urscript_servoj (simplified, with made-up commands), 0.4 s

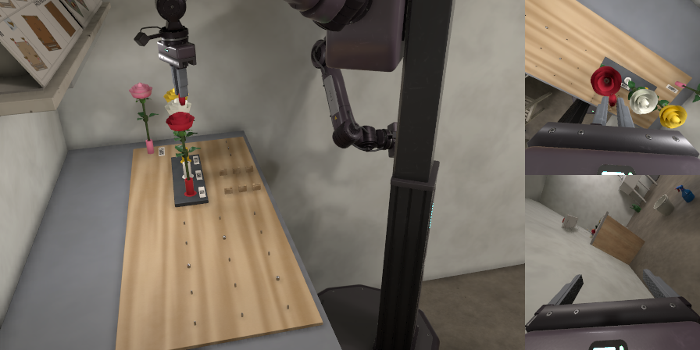R joints 37 14 -141 82 -80 13 -167, -102 -290 884, -82 -55 -18, -21 57 -79, 110. L joints 129 54 -127 111 -78 19 20, 451 279 1185, 0 -1 -100, 86 -51 0, 15. Torso joints 901. Base. Camera -217 1272 1552, 37 -81 -46, -92 -40 -4
right: servoj([0.6380, 0.2485, -2.4586, 1.4357, -1.3882, 0.2277, -2.9081])
right: rq_move(0)
left: servoj([2.2567, 0.9448, -2.2164, 1.9314, -1.3681, 0.3363, 0.3561])
left: rq_move(219)
set_torso([0.901])
set_base([0.000, 0.000, 0.0000])

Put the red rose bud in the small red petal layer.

right: servoj([0.6386, 0.2490, -2.4587, 1.4356, -1.3885, 0.2280, -2.9094])
left: servoj([2.2534, 1.0044, -2.2637, 1.9255, -1.3615, 0.2922, 0.2904])
left: rq_move(223)
set_base([0.000, 0.000, -0.0003])
